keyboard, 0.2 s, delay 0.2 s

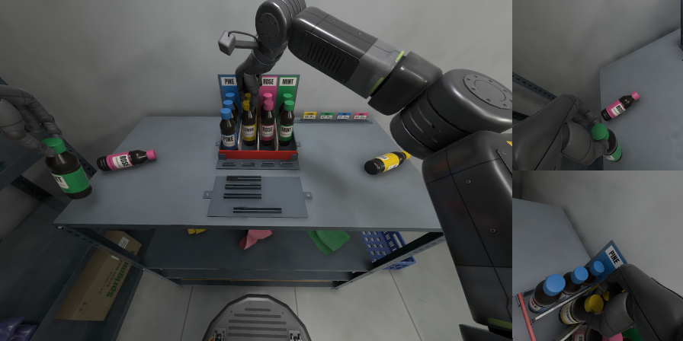R -24 240 485, 0 100 0, -53 0 85, 16, tips 16 24 124, 16 66 125, 6 45 63, -10 43 56, -22 41 51. L -388 205 256, 1 100 1, 32 0 -95, 12, tips 15 -29 124, 15 -66 125, 7 -45 63, -10 -43 56, -22 -42 51. Base. Head 2 40. Camera 1290, 0 74 67, 100 0 0

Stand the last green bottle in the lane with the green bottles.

R> d3 r17 z5 thumb 0 -1 0 index 0 3 0 middle 0 0 1 L> d44 r4 w15 i1 q2 l2 x12
